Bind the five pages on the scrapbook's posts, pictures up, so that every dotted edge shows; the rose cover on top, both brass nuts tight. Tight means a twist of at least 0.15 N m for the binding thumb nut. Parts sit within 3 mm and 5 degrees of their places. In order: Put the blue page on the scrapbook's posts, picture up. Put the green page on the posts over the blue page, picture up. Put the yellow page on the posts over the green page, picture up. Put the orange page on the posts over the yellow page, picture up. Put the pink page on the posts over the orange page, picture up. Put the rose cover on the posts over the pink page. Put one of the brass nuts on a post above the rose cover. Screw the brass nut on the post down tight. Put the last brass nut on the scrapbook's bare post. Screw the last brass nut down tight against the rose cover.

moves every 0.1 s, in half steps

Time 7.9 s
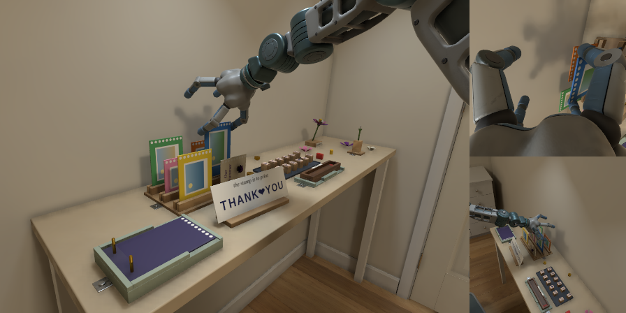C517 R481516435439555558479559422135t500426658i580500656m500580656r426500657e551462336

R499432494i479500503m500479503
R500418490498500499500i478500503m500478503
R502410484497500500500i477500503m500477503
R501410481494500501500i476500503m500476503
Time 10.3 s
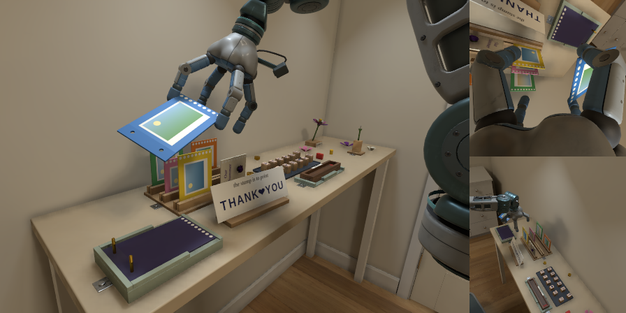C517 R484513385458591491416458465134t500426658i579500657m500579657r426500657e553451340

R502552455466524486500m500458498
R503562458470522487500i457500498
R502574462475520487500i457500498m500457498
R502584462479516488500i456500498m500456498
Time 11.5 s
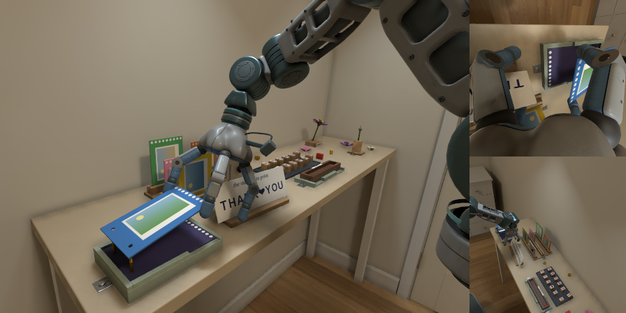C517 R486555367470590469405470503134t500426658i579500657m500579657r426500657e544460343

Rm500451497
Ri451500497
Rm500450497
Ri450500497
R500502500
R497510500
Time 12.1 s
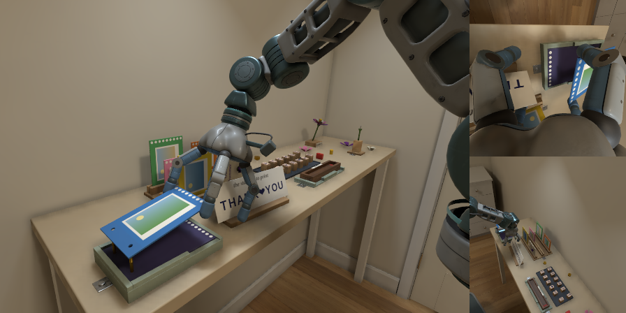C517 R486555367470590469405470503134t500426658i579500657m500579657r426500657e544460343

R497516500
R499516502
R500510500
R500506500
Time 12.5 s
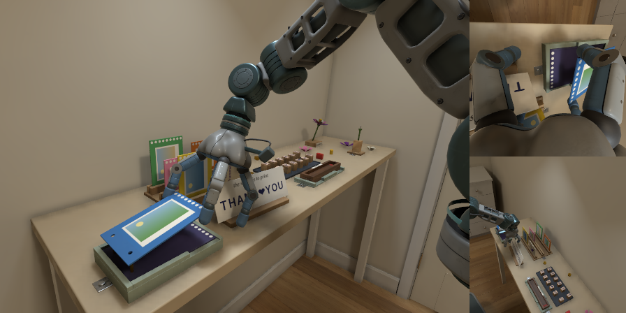C517 R485558367470590469405470503134t500426658i579500657m500579657r426500657e543462344

R500506500
hold
R503502500
R500502500
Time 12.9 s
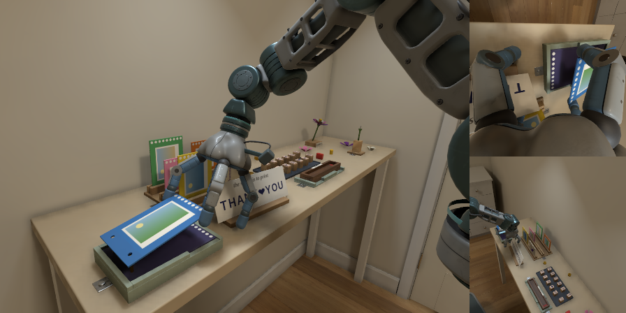C517 R485559367470590469405470503134t500426658i579500657m500579657r426500657e543462344

R498502503
R499502502
R500504500
R501504498
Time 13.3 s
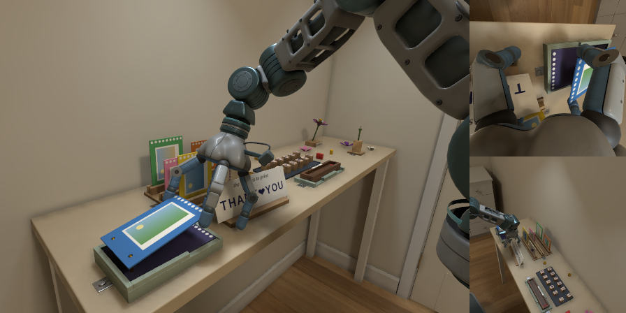C517 R485560367470590469405470503134t500426658i579500657m500579657r426500657e543462344

R501506498
R500504500
R500504500501500498500
hold
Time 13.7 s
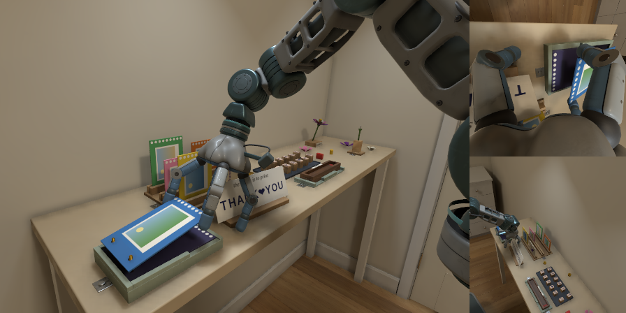C517 R485561367471591469405470503134t500426658i579500657m500579657r426500657e542463344

R501502498
R500502500
R499500502
R499498502503500500500
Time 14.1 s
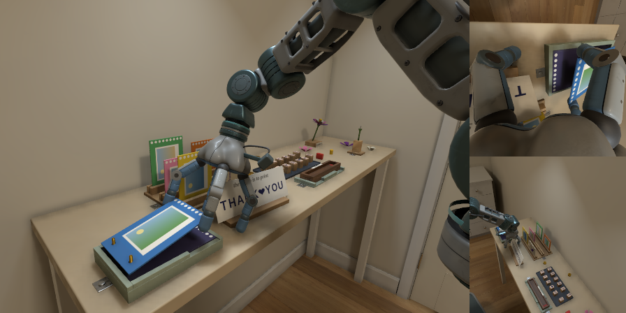C517 R485561367471591470404471503134t500426658i579500657m500579657r426500657e542463344

R500498500504500498500
R500498497
hold
hold
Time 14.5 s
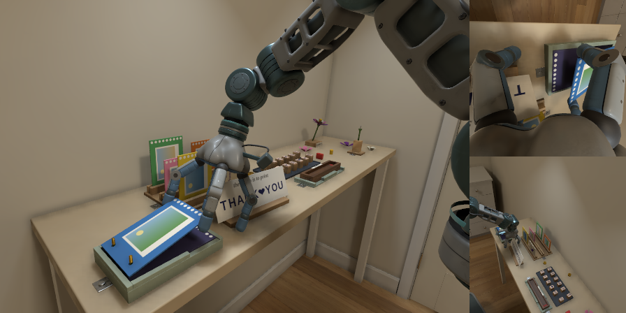C517 R485561367472592471404471502134t500426658i579500657m500579657r426500657e542462343

hold
R500500500507500493500t500487500i462500505m500462505r487500500
R500500500515500486500t500485501i466500508m500466508r485500501
R500500500520500482500i470500509m500470509r487500501
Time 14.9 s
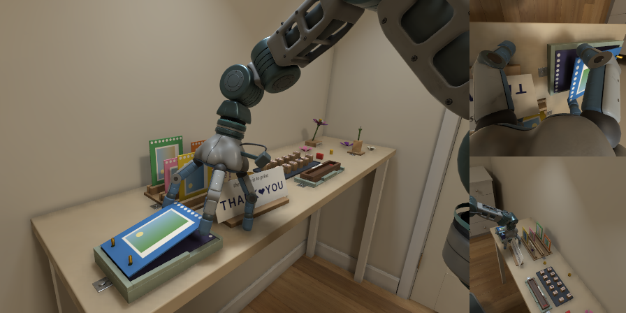C517 R486561367478595478403478501149t500413658i579500660m500580660r414500658e541461340

R500500500522500479500t500491500i478500508m500478508r490500500
R498500499524500476500t500495499i481500506m500480506r494500499
R498500496526500477500i483500505m500482505
R498500496524500480500i485500504m500484504
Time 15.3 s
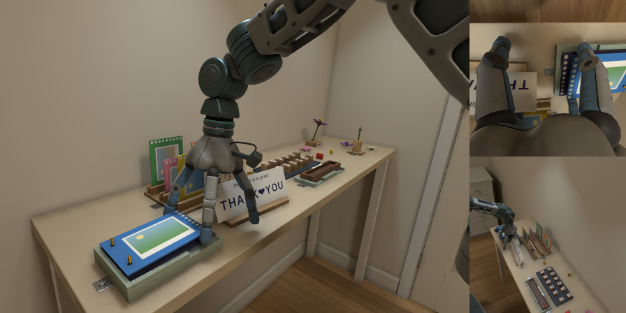C517 R486561368493600494400493499156t500407658i581500663m500581663r407500658e536460330

R498500496519500484500i488500503m500487503
R497500498511500488500i490500501m500489502
R498502499i493500501m500491502
R500502500i495500500m500494501
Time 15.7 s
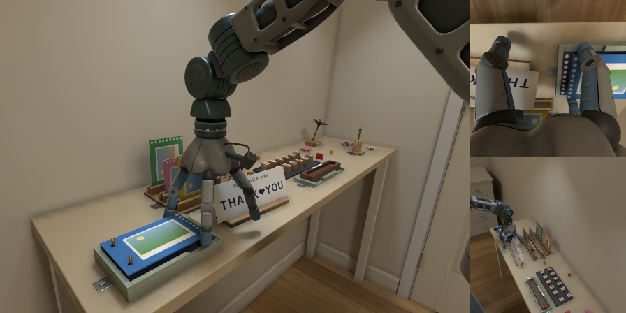C517 R486561368500600500400500498157t500406657i582500663m500582663r406500657e533460326

R502500501i497500500m500496500
R503500502i499500499m500499499
R503500502i501500499m500501499
Ri503500498m500503498
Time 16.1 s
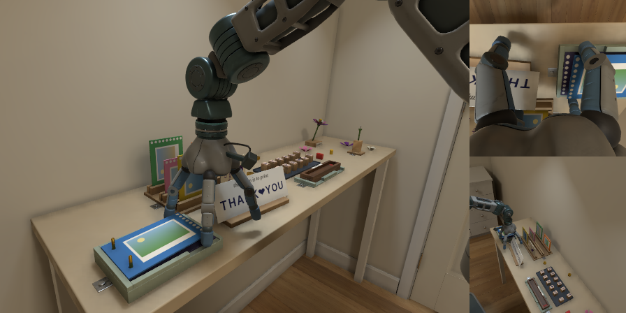C517 R487562368500600501400500498158t500406657i584500661m500584661r406500657e534460326

Ri504500498m500504498
Ri505500498m500505498
Ri507500498m500507498
R500498500i506500498m500507498
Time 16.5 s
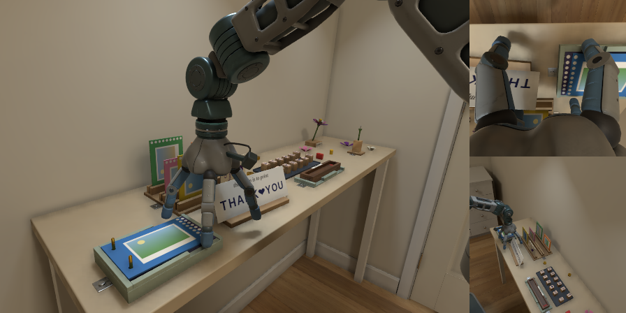C517 R487561369500600501400500498161t500406657i590500659m500589659r406500657e534460326

R496488495
R488478486i503500499
R476474468504500498500
R467478453505500496500
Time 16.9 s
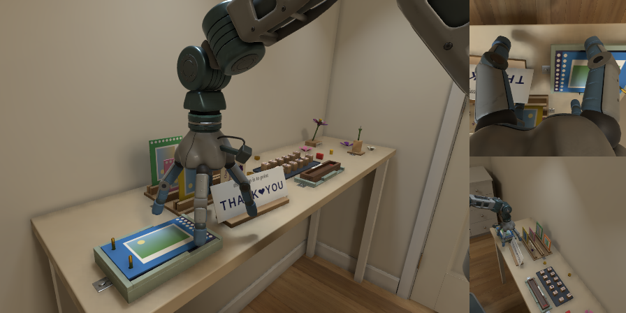C517 R483557364501600502400501498161t500406657i594500657m500593658r406500657e533459323

R470484438505500496500
R480492427503500495500
R495500423503500495500e501496442
R507504424505500496500
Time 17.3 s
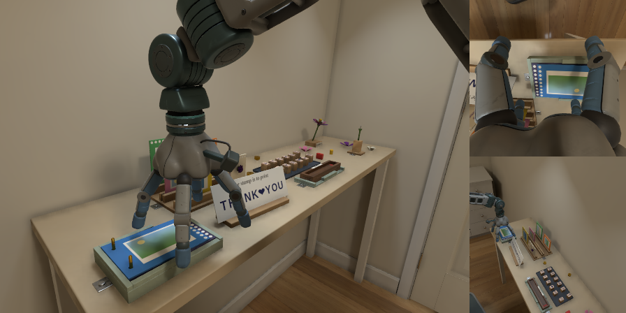C517 R480556351504600505400504499161t500406657i594500657m500593658r406500657e532458313

R511508439505500496500
R507512459
R502514480
R501512491
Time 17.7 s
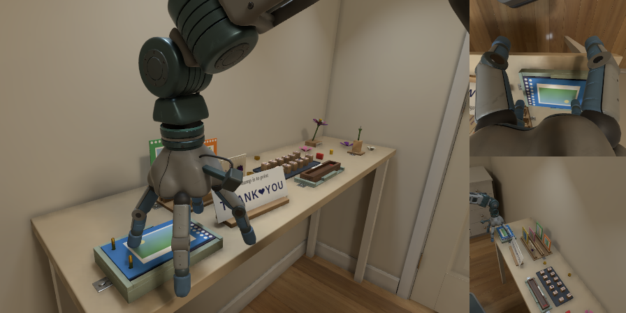C517 R482558341505600507400505499161t500406657i594500657m500593658r406500657e533457306

R501508498
hold
hold
hold
R500502503
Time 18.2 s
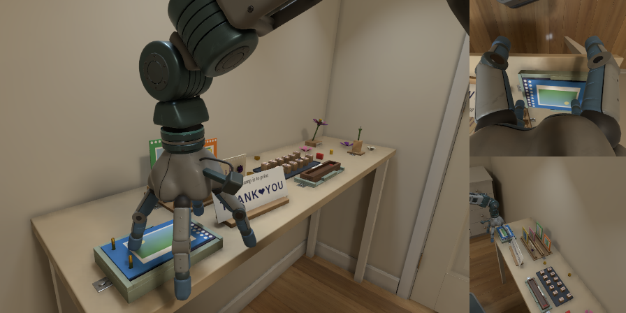C517 R482559341505600507400506499161t500406657i594500657m500593658r406500657e533458306

hold
R500502500
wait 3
R500502500
hold
Rm500501499
hold
R500502500
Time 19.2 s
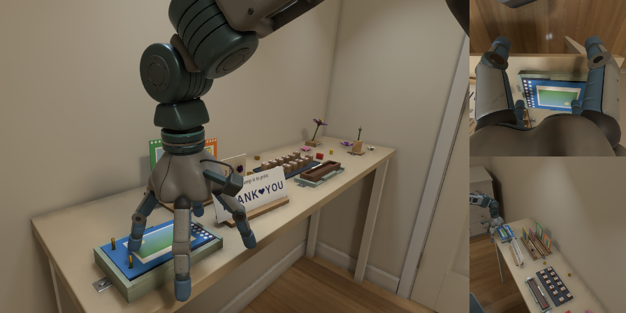C517 R482560341505600507400505499161t500406657i594500657m500593657r406500657e532458306

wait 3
R500502500
hold
hold
R500502500
Rm500500501
hold
R502502501
R503504502
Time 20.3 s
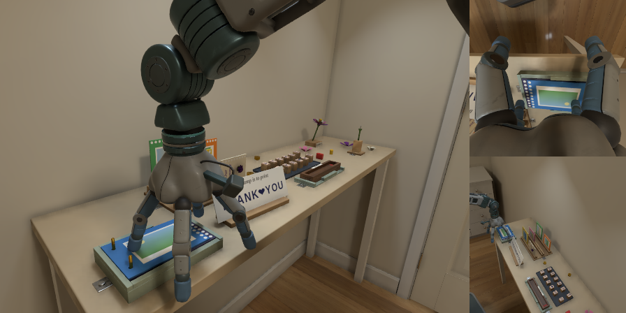C517 R482560341505600507400505499161t500406657i594500657m500594658r406500657e533458306

R504504505
R504502505m500499500
R504502505500500497500
R504502505
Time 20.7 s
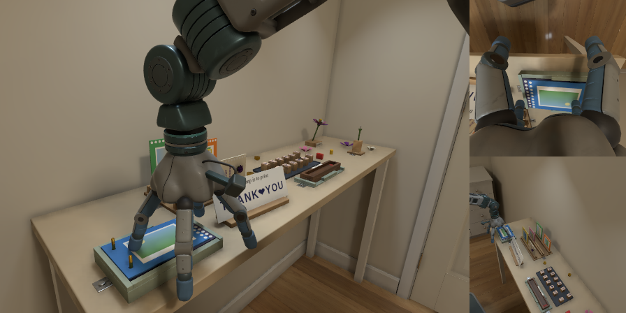C517 R482560341505600507400505498161t500406657i594500657m500595657r406500657e533458307

Rm500498501
R503502502m500497501
hold
Rm500496501
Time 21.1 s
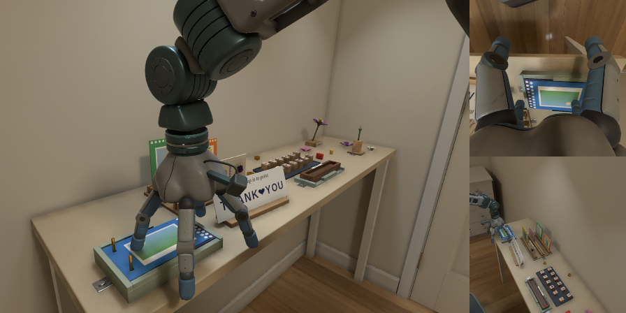C517 R483560342505600507400505498161t500406657i594500657m500594657r406500657e533458307

R498498499m500499500
R498488499
R498476503502498501500m500501500
R496464512503492502500
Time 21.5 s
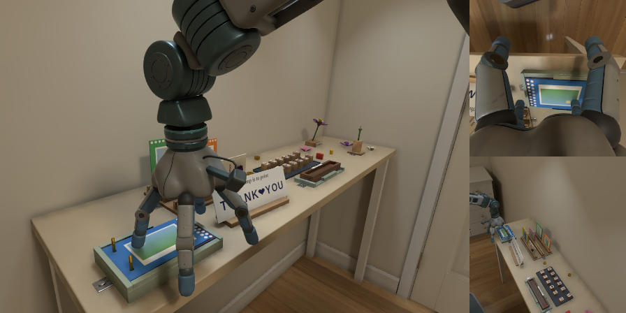C517 R483558342505600507400505498161t500406657i594500657m500593658r406500657e533457306

R495456521507488505500
R493448531509480509500
R488440541512474511500
R485434556518466513500
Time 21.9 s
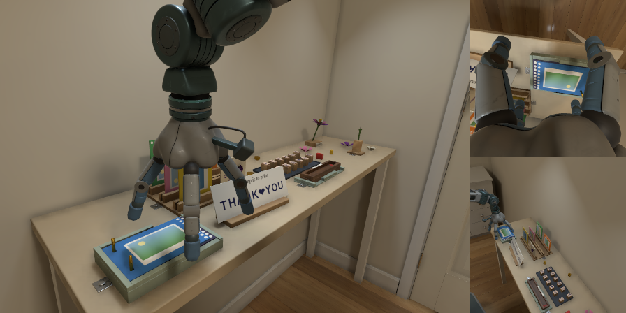C517 R481549347499599512401501486161t500406657i594500657m500593658r406500657e538453306

R481432565521460515500
R478432573526456516500
R478432577530456513500
R478434577531456512500
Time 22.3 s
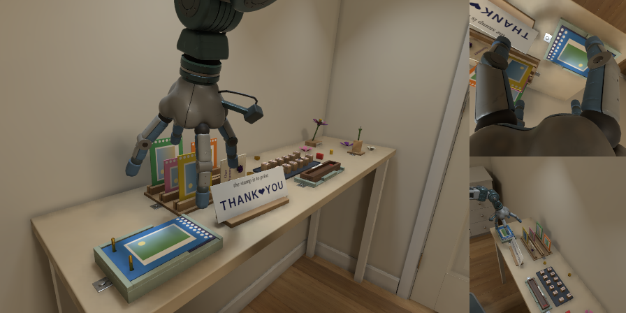C517 R476532364481594528412496453161t500406657i594500657m500593658r406500657e544449306

R479434575534456511500
R479432578538458509500
R479432575539458508500
R477438574540460506500
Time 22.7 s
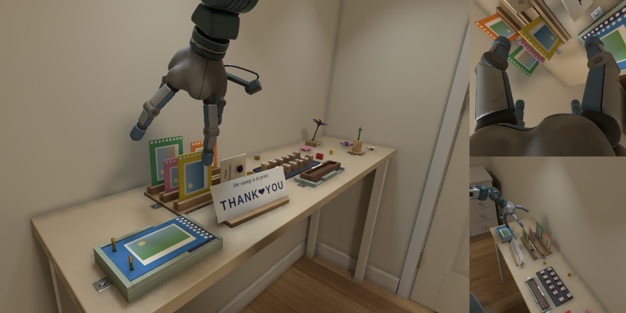C517 R471517381464583542431507428161t500406657i594500657m500593658r406500657e549447309

R479444575540462506500e508502513
R481456569543464505500
R482472563545466502500
R483494559546468501500
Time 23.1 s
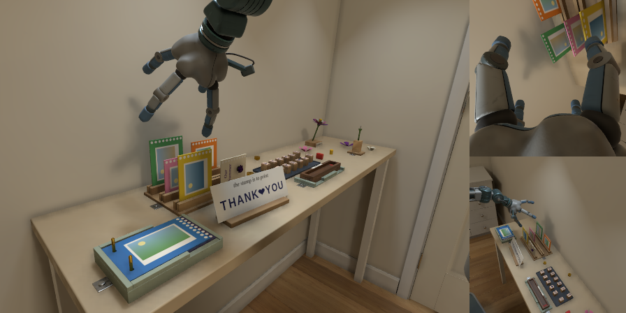C517 R466508395450569552450527417161t500406657i594500657m500593658r406500657e550448312

R484512555545470502500
R485528546540476502500
R485538538536480501500
R484542530530486499500
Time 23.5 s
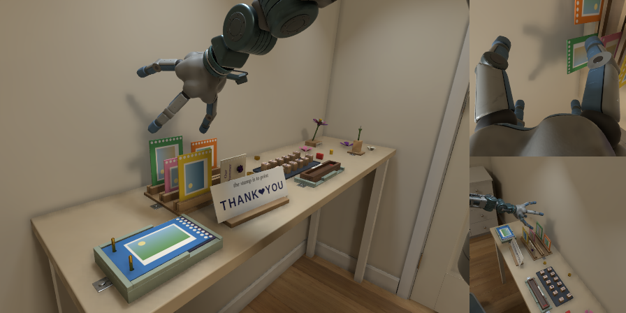C517 R462511407437549560469555422161t500406657i594500657m500593658r406500657e547450319

R487538525523490499500
R486530520514494500500
R489524516507496500500
R493514507
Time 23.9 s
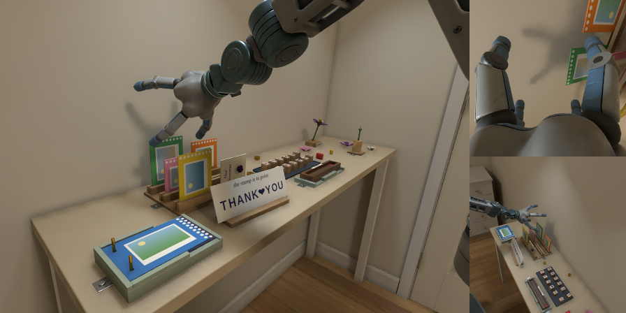C517 R459518412434542562473564428161t500406657i594500657m500593658r406500657e544453325

hold
hold
R500500500
R499502502
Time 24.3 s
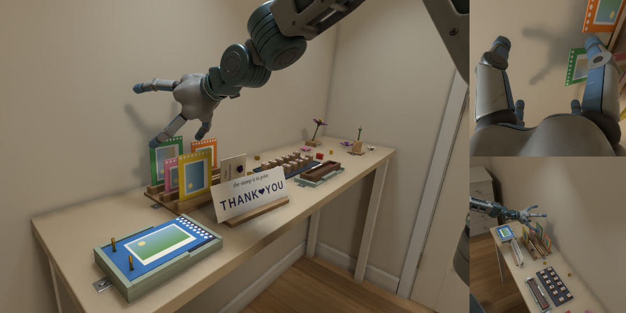C517 R459518412434542562473564428161t500406657i594500657m500593658r406500657e543454326

R491508509
R482514519
R474520526
R472522526
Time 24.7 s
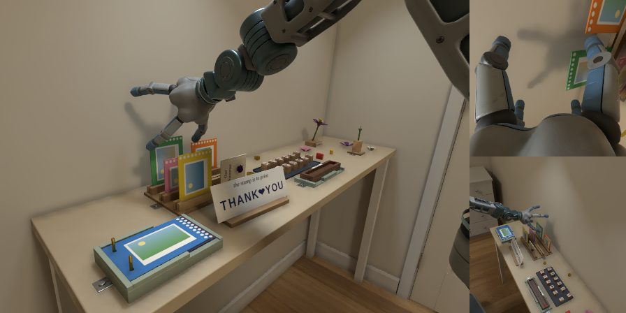C517 R455521416434543562473564428161t500406657i594500657m500593658r406500657e540456329

R474518523
R478514521
R484510516
R488508511
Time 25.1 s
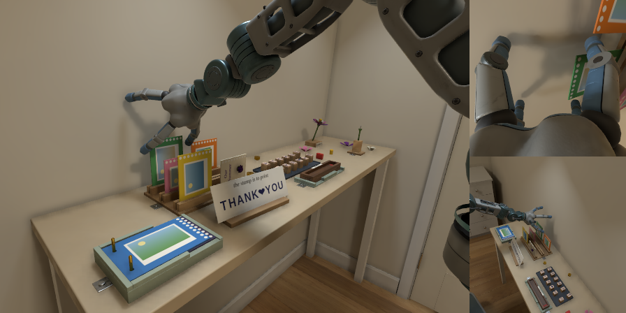C517 R450525420434543562473564428161t500406657i594500657m500593658r406500657e536460334

R494504508
hold
hold
Rt500506500i494500500m500494500r506500500
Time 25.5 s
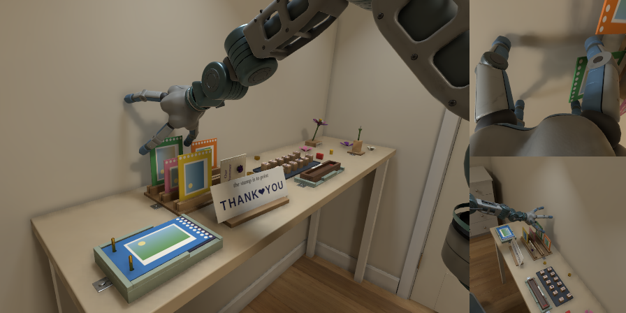C517 R450525421434542562473564428161t500407657i594500657m500593658r406500657e535461335

Rt500512500i488500500m500488500r512500500
Rt500512500i488500500r512500500
Rt500511500i489500500m500490500r511500500
Rt500499500i500500501m500500501r500500501
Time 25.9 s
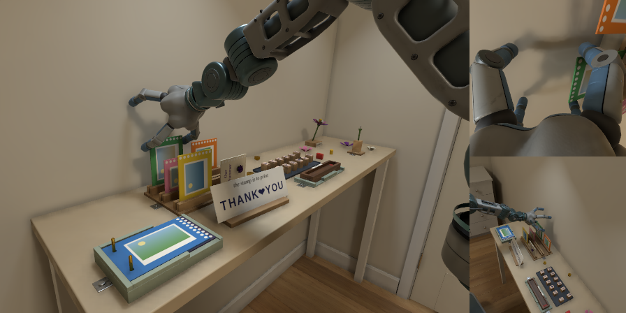C517 R449525421434542562473564428142t500421658i582500657m500582658r420500658e535461335

Rt500503501i492500502m500492502r507500502
Rt500511502i479500504m500479504r519500503
Rt500522502i464500502m500464502r534500502
Rt500520502i464500502m500464502r531500501
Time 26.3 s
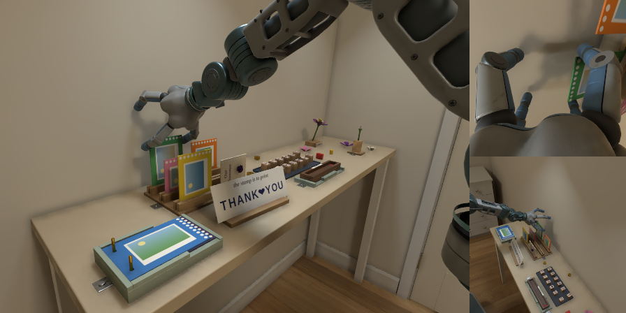C517 R449525421434542562473564428126t500435660i580500659m500580659r442500661e535461335

hold
Rt500487497i495500498m500494498r479500496
Rt500484497i494500498m500493498
Ri492500498m500492498
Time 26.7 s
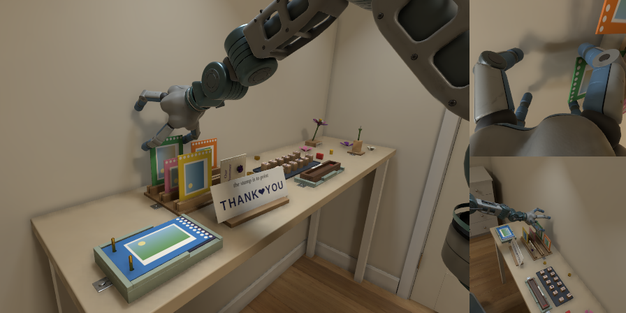C517 R449525421434542562473564428134t500428658i581500656m500581656r432500659e535461335

Ri490500500m500490500r489500498
Ri489500501m500489501
R500498500i488500501m500488501
R500488500i487500502m500487502
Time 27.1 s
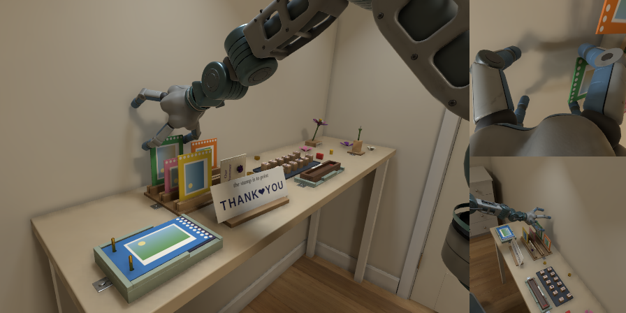C517 R449525421434542562473564428135t500426658i580500655m500580655r426500657e536461335

R500474500i485500502m500486502
R501462498497500500500i484500502m500485502
R501452498494502501500i483500503m500484502
R502436497493502500500i482500503m500483503
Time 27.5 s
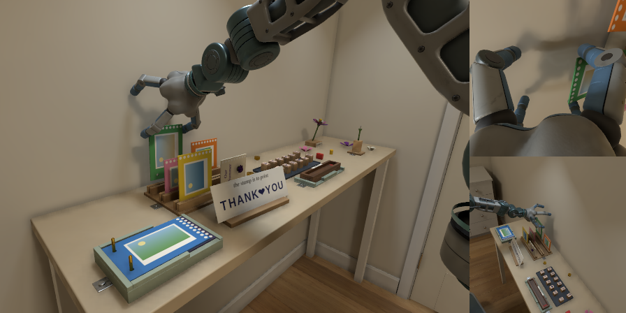C517 R449516421435544562472562427135t500426658i580500656m500580655r426500657e537458333

R505422493490502500500i481500503m500482503
R507412490486504502500i481500503m500480503
R508410486483504503500i480500503m500479503
R512418479478506504500i479500503m500478503
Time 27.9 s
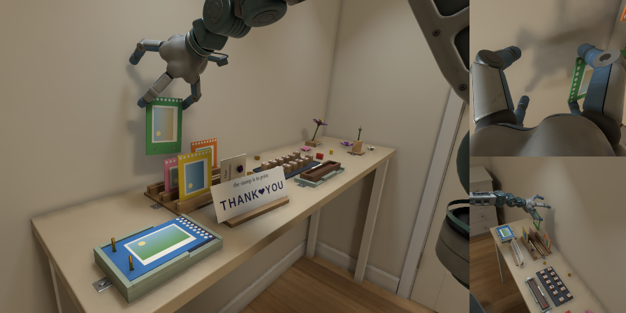C517 R451498418435549559469553421135t500426658i580500656m500580656r426500657e542453329

R517432475472508505500i477500503m500477503
R519452469468508504500m500476503
R523470464465510505500i475500502m500475502
R527492458461514504500i474500502m500474502
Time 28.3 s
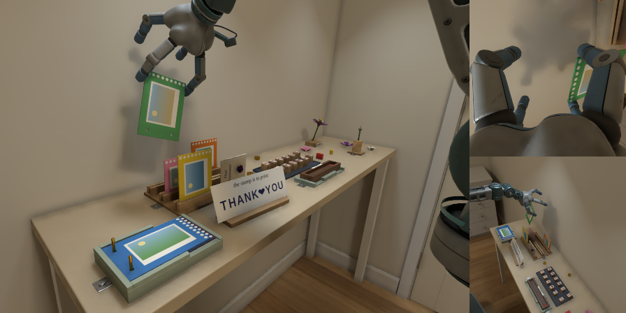C517 R456489411437560550461531413135t500426658i580500657m500579657r426500657e547450327

R531508453457516502500i473500502m500474502
R530518450456518501500i472500502m500473502
R532524451456520501500i471500502m500472502
R531526449457522499500i470500501m500471502
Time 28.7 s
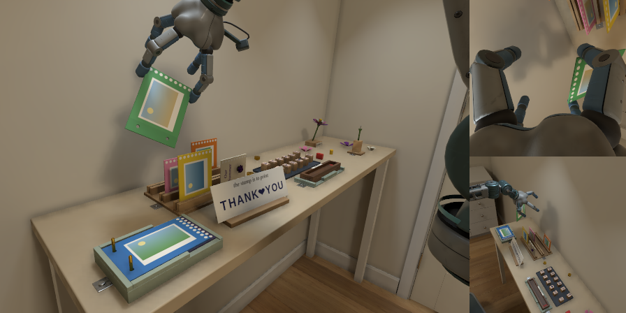C517 R462492401442572539450506414135t500426658i580500657m500579657r426500657e550448325

R533526450455522498500m500470501
R531526449456522496500i469500501m500469501
R532526451457524495500i468500501m500468501
R531526449459526493500i467500501m500467501e502502501
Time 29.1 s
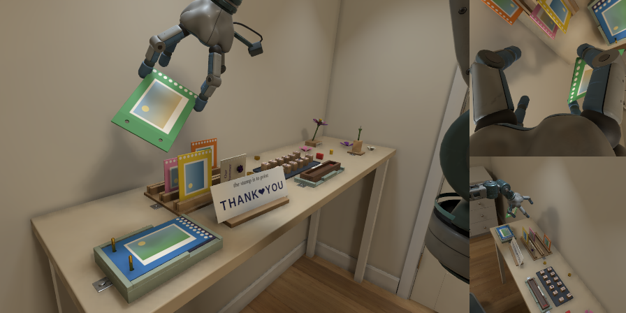C517 R470498388450584522434480428135t500426658i579500657m500579657r426500657e553446324

R531528449460526491500i466500500m500466501
R529534452461526490500i465500500m500465501
R528540456461526490500m500464500
R524552458464526489500i464500500
